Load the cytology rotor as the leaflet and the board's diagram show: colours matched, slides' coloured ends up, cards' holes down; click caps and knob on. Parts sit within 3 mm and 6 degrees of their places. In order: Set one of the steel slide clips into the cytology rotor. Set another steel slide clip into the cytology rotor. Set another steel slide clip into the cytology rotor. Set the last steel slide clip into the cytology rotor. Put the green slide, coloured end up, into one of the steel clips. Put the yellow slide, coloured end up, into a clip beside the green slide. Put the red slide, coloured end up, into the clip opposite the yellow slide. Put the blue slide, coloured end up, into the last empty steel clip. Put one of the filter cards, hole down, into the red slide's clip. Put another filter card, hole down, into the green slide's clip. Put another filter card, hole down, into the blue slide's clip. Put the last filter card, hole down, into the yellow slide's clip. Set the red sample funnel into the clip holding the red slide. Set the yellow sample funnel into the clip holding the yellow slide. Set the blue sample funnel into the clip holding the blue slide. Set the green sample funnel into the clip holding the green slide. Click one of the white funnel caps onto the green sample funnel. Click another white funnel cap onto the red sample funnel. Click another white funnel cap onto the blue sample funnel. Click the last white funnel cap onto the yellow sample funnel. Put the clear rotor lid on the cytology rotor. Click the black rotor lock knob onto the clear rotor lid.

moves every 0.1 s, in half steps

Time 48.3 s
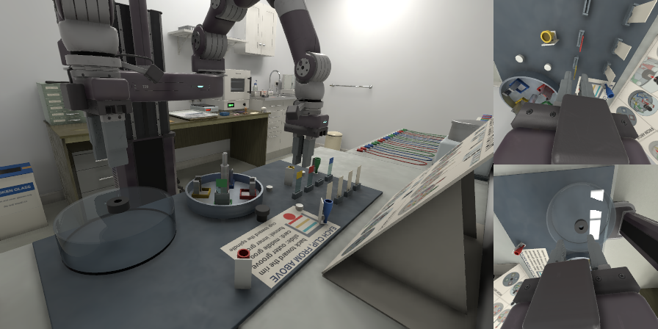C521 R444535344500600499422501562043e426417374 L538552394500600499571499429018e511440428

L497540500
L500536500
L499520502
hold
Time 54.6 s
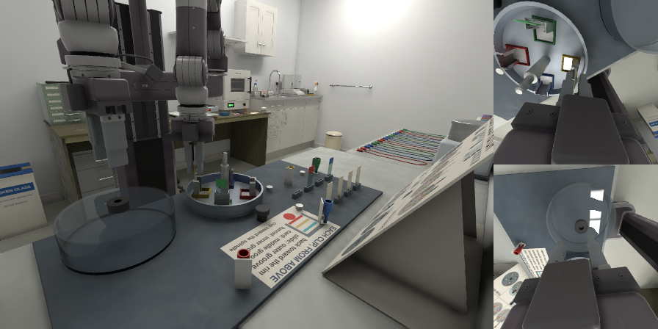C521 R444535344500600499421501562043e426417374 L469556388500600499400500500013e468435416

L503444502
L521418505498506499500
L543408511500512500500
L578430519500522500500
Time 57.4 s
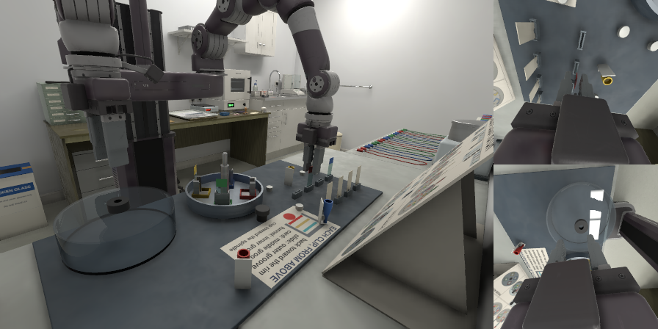C521 R445535344500600499421501562043e426417374 L548560404500600499429501571018e519446433

L499498502500500500482
hold
hold
hold
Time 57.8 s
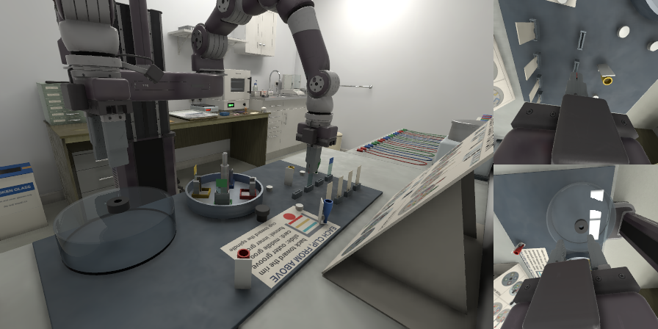C521 R445535344500600499421501562043e426417374 L548560404500600499429501571000e519446433

L499494502
L499474502
L491450499500496500500
L462436488500480500500
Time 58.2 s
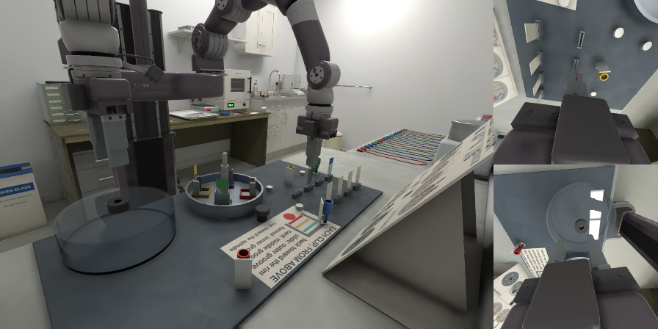C521 R445535344500600499421501562043e426417374 L547553404500600499427501569000e518442434

L430436474500462500500
L404450466500448500500
L390464458500440500500
L384474456500436503500
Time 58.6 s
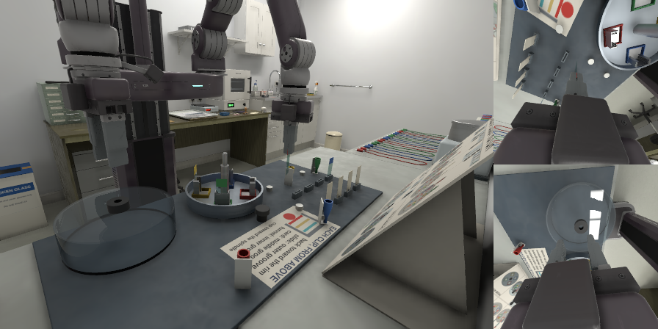C521 R444535344500600499421501562043e426417374 L526543396501600499407502536000e505430431

L387480459500438503500
L401490466499446502500
L423500474499458502500
L454502485499476502500
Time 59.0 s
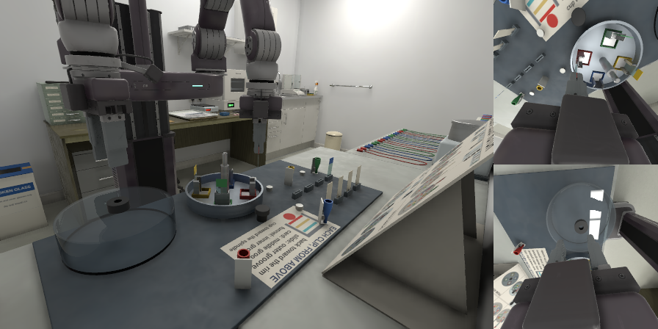C521 R444535344500600499421501562043e426417374 L508542389501600499400501502000e492427426

hold
hold
L500500503
hold
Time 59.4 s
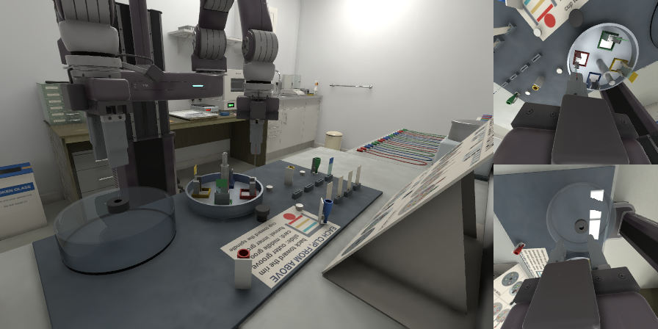C521 R445535344500600499421501562043e426417374 L507542388500600499400500500000e491428425

L499506502
L498514499502498501500
L498516499
L500514500
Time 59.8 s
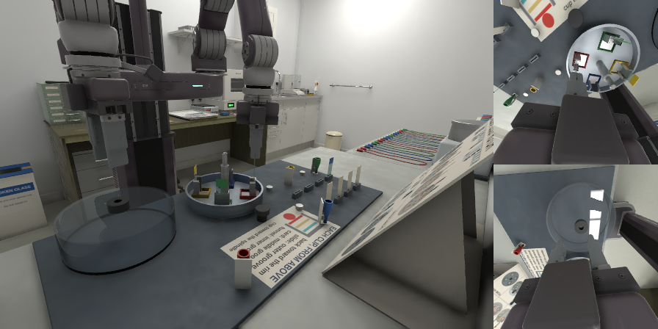C521 R444535344500600499421501562043e426417374 L507545388500600500400500499000e492430424

L500512503
L500512503
hold
hold
